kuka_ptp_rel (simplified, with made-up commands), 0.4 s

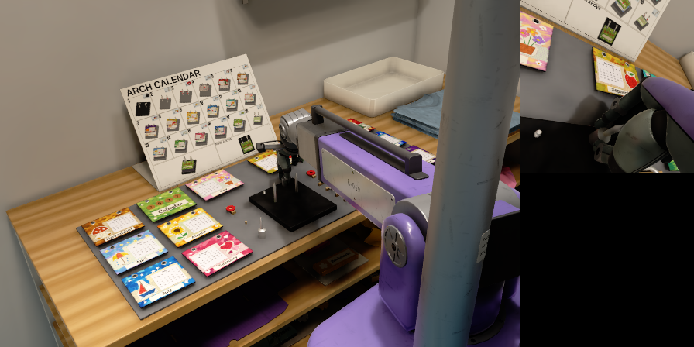R joints 20 80 102 -9 -45 15, 690 -243 47, -1 1 -100, 85 -52 -1, 10, tips 14 36 121, 24 61 122, 6 60 123, -8 29 65, -17 31 57. Torso joints 687. Base. Camera -244 536 785, 69 -51 -51, -63 -78 -6

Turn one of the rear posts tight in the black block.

PTP_REL {A1 -6.57, A2 0.64, A3 46.3, A4 -21.91, A5 -23.40, A6 53.12}
GRIP(0.0)
